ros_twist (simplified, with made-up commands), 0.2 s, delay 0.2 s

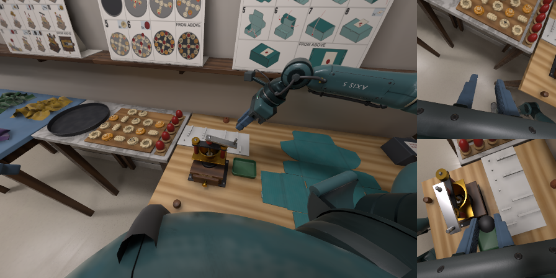R 424 -261 220, 30 40 -87, 79 -62 -1, 27. L 395 325 282, 48 -15 -86, -30 -95 0, 32. Base. Head -20 46. Camera 106 -27 531, 66 -23 -72, -34 -94 0

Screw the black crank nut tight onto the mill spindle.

right_twist: {linear: {x: -0.052, y: 0.168, z: 0.018}, angular: {x: 0.03, y: -0.01, z: 0.20}}
right_gripper: {position: 0.000}
left_twist: {linear: {x: 0.000, y: 0.000, z: 0.000}, angular: {x: 0.00, y: 0.00, z: 0.00}}
left_gripper: {position: 0.032}
cmd_vel: {linear: {x: 0.000, y: 0.000}, angular: {z: 0.00}}
head: {pan: 0.00, tilt: 0.00}
